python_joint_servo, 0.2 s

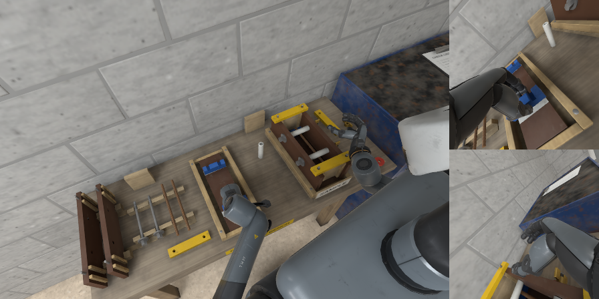R joints -39 32 -7 107 -78 -41 -159, 422 -435 194, 98 3 -21, 3 -100 -1, 61, tips 17 8 124, 27 85 125, 6 86 124, -13 40 66. L joints 1 25 -55 110 -12 -64 51, 428 29 66, 0 0 -100, -97 23 0, 17, tips 17 -28 124, 25 -61 126, 6 -61 124, -14 -58 122. Torso joints 824. Base. Camera 99 185 931, 52 -23 -82, -53 -84 -10
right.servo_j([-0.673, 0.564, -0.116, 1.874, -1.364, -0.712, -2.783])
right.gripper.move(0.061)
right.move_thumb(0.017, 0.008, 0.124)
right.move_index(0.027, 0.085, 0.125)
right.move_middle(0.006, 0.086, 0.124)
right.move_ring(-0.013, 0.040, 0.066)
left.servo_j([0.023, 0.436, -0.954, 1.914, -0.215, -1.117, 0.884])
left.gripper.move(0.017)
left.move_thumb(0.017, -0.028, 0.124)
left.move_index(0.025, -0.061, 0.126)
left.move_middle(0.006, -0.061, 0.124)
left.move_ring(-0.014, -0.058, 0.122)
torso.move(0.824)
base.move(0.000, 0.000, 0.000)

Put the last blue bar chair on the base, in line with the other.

right.move_thumb(0.017, 0.007, 0.124)
right.move_ring(-0.013, 0.040, 0.067)
left.servo_j([0.009, 0.440, -0.950, 1.904, -0.240, -1.101, 0.903])
left.gripper.move(0.002)
left.move_thumb(0.019, -0.051, 0.117)
left.move_index(0.024, -0.047, 0.121)
left.move_middle(0.006, -0.056, 0.122)
left.move_ring(-0.014, -0.053, 0.120)
